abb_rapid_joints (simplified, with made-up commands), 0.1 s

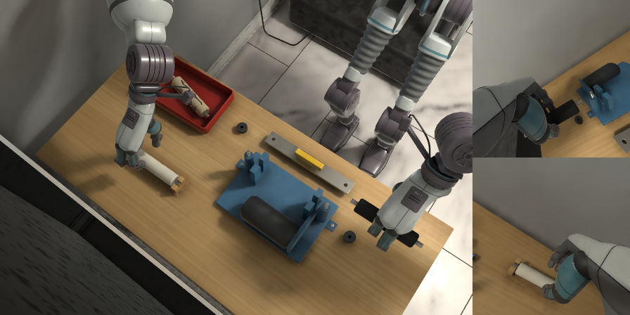R joints 128 63 -114 110 -124 52 -118, 756 -325 100, 0 0 -100, 100 -2 0, 42, tips 22 27 153, 30 89 155, 5 89 154. L joints 99 68 -72 136 52 -81 68, 598 231 172, 0 0 -100, -100 1 0, 28, tips 21 -33 153, 30 -81 154, 5 -82 154. Torso joints 430. Base. Camera 948 181 1142, -27 -28 -92, -60 80 -7
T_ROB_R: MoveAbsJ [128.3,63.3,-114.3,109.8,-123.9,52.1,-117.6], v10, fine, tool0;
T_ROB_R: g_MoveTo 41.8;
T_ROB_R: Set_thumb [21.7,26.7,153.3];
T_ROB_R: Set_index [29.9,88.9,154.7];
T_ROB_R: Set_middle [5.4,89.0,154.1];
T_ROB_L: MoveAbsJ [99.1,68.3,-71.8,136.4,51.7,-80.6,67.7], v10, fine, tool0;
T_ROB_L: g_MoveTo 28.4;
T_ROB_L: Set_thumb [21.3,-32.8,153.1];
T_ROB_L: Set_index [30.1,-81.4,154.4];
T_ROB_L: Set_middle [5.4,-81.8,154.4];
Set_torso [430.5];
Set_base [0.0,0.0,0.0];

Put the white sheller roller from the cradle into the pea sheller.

T_ROB_R: MoveAbsJ [127.2,62.3,-114.2,108.3,-124.7,50.6,-117.9], v150, fine, tool0;
T_ROB_R: g_MoveTo 42.0;
T_ROB_R: Set_thumb [21.8,26.1,153.3];
T_ROB_R: Set_index [29.8,89.4,154.6];
T_ROB_L: MoveAbsJ [99.1,68.3,-71.7,136.5,51.8,-80.6,67.7], v10, fine, tool0;
T_ROB_L: g_MoveTo 13.4;
T_ROB_L: Set_thumb [22.3,-51.7,148.1];
T_ROB_L: Set_index [29.7,-71.5,151.3];
T_ROB_L: Set_middle [5.7,-75.0,151.8];
